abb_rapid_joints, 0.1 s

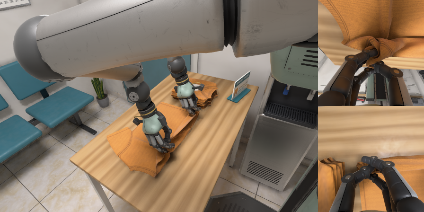R joints 77 19 -117 84 -68 10 61, 400 -130 61, -38 -3 -92, -6 100 0, 0, tips 0 0 141, 23 -12 140, 0 13 151, -23 -11 141. L joints 79 26 -117 95 -66 9 -109, 370 137 85, -38 -3 -92, 5 -100 1, 0, tips 0 5 141, 23 6 142, 0 -12 149, -23 12 141. Torso joints 866. Base. Camera 84 481 618, 52 -60 -61, -79 -60 -8
T_ROB_R: MoveAbsJ [76.6,19.5,-117.3,83.5,-68.0,10.2,60.9], vmax, fine, tool0;
T_ROB_R: g_MoveTo 0.0;
T_ROB_R: Set_thumb [0.0,0.0,140.8];
T_ROB_R: Set_index [23.0,-11.8,139.9];
T_ROB_R: Set_middle [0.0,13.2,150.7];
T_ROB_R: Set_ring [-23.0,-11.4,140.9];
T_ROB_L: MoveAbsJ [79.1,26.1,-117.2,95.2,-65.7,8.8,-108.8], vmax, fine, tool0;
T_ROB_L: g_MoveTo 0.0;
T_ROB_L: Set_thumb [0.0,5.3,141.4];
T_ROB_L: Set_index [23.0,6.3,141.6];
T_ROB_L: Set_middle [0.0,-11.5,148.5];
T_ROB_L: Set_ring [-23.0,12.1,140.8];
Set_torso [866.1];
Set_base [0.0,0.0,0.0];

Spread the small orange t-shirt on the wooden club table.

T_ROB_R: MoveAbsJ [75.9,16.4,-118.2,76.0,-69.5,15.8,56.6], vmax, fine, tool0;
T_ROB_R: Set_thumb [0.0,13.6,132.1];
T_ROB_R: Set_index [23.0,-11.7,139.9];
T_ROB_R: Set_middle [0.0,-12.4,139.1];
T_ROB_R: Set_ring [-23.0,-11.8,140.7];
T_ROB_L: MoveAbsJ [78.3,23.2,-118.0,87.0,-66.7,14.6,-113.6], vmax, fine, tool0;
T_ROB_L: Set_thumb [0.0,-9.5,132.8];
T_ROB_L: Set_index [23.0,8.1,140.3];
T_ROB_L: Set_middle [0.0,9.6,139.4];
T_ROB_L: Set_ring [-23.0,12.5,140.6];
